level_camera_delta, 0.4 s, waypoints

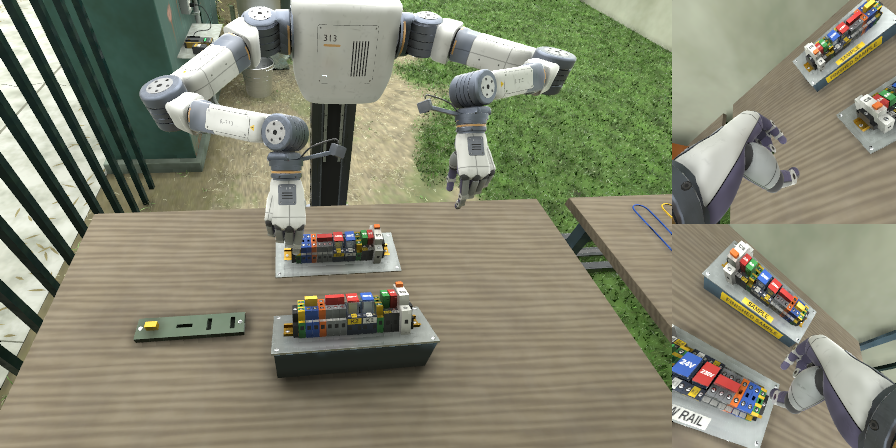R -53 594 512, 0 100 2, 7 2 -100, 21, tips 15 22 124, 15 71 125, 6 45 71, -10 40 63, -22 40 57. L 294 539 615, 0 100 0, -11 0 99, 26, tips 15 -18 124, 15 -75 125, 7 -43 74, -10 -40 66, -21 -40 59. Base. Camera 693, 4 72 69, 100 -5 0

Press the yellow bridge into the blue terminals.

R357512410499498500499t500500500i500500500m500499503r500500502l500499502 L500500500500500500499t500501500i500500500m500500499r500500500l500500500 B500500500
